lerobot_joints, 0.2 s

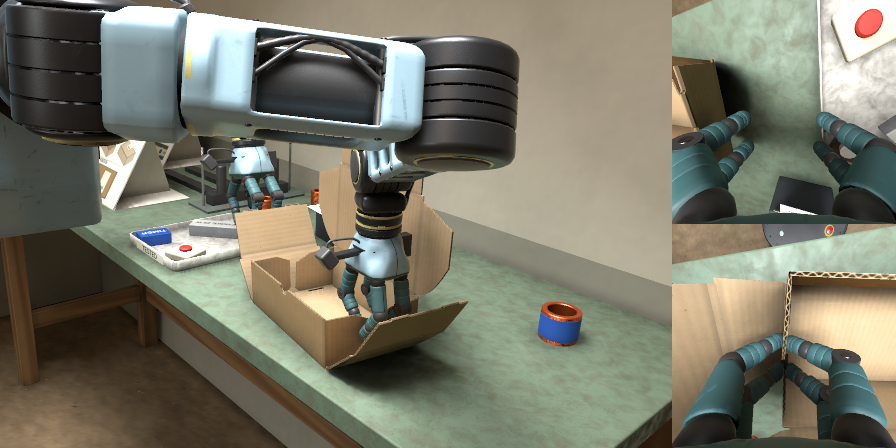R joints 87 33 -111 98 83 -68 -21, 457 -118 50, 2 -1 -100, 3 100 -1, 0, tips 19 -7 130, 19 7 125, -19 7 130, -19 -5 130. L joints 48 55 -54 95 -101 85 118, 483 257 84, -2 -23 -97, 7 97 -23, 65, tips 19 40 125, 19 -41 126, -19 -42 127, -19 41 127. Torso joints 759. Base. Camera -54 -715 454, 56 76 -32, 81 -58 4
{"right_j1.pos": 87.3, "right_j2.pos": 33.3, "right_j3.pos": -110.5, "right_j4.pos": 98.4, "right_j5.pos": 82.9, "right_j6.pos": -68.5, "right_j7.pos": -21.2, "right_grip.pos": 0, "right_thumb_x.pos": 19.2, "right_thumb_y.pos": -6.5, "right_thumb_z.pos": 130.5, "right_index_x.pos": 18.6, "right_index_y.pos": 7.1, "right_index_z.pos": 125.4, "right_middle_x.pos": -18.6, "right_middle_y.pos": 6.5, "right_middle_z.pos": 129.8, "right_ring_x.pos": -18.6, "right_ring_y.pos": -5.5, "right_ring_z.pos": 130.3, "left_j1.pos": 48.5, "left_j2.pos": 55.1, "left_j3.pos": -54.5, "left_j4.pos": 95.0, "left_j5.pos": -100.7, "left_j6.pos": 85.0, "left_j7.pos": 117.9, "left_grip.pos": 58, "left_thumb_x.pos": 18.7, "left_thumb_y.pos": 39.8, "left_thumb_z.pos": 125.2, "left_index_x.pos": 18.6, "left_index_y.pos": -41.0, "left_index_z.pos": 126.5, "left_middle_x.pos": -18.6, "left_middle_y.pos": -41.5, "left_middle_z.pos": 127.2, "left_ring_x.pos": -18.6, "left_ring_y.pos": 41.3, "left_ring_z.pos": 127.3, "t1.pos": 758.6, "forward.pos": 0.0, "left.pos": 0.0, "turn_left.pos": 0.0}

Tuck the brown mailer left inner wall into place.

{"right_j1.pos": 86.9, "right_j2.pos": 33.1, "right_j3.pos": -110.5, "right_j4.pos": 97.7, "right_j5.pos": 83.6, "right_j6.pos": -68.5, "right_j7.pos": -22.0, "right_grip.pos": 0, "right_thumb_x.pos": 19.3, "right_thumb_y.pos": 3.7, "right_thumb_z.pos": 126.0, "right_index_x.pos": 18.6, "right_index_y.pos": -7.2, "right_index_z.pos": 116.5, "right_middle_x.pos": -18.6, "right_middle_y.pos": -31.2, "right_middle_z.pos": 99.0, "right_ring_x.pos": -18.6, "right_ring_y.pos": 33.1, "right_ring_z.pos": 97.0, "left_j1.pos": 45.8, "left_j2.pos": 53.6, "left_j3.pos": -53.3, "left_j4.pos": 94.6, "left_j5.pos": -97.3, "left_j6.pos": 80.8, "left_j7.pos": 117.2, "left_grip.pos": 38, "left_thumb_x.pos": 18.7, "left_thumb_y.pos": 31.3, "left_thumb_z.pos": 116.4, "left_index_x.pos": 18.6, "left_index_y.pos": -31.7, "left_index_z.pos": 117.3, "left_middle_x.pos": -18.6, "left_middle_y.pos": -32.4, "left_middle_z.pos": 118.0, "left_ring_x.pos": -18.6, "left_ring_y.pos": 32.2, "left_ring_z.pos": 118.0, "t1.pos": 758.4, "forward.pos": 0.0, "left.pos": 0.1, "turn_left.pos": 0.0}
